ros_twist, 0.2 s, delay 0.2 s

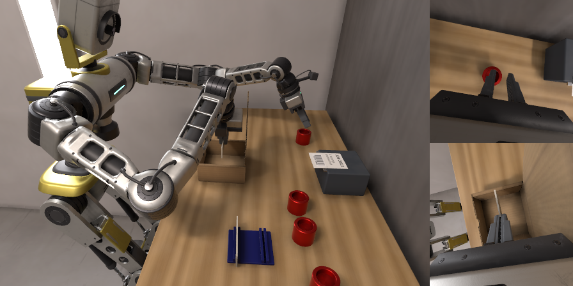R 418 -14 106, 0 43 -90, 100 0 0, 2. L 686 159 92, 52 -3 -86, -5 -100 0, 24. Base. Camera 488 -748 533, -11 85 -51, 99 12 -2

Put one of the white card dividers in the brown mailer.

right_twist: {linear: {x: 0.000, y: 0.000, z: -0.110}, angular: {x: 0.00, y: 0.00, z: 0.00}}
right_gripper: {position: 0.000}
left_twist: {linear: {x: 0.000, y: 0.000, z: 0.000}, angular: {x: 0.00, y: 0.00, z: 0.00}}
left_gripper: {position: 0.024}
cmd_vel: {linear: {x: 0.000, y: 0.000}, angular: {z: 0.00}}
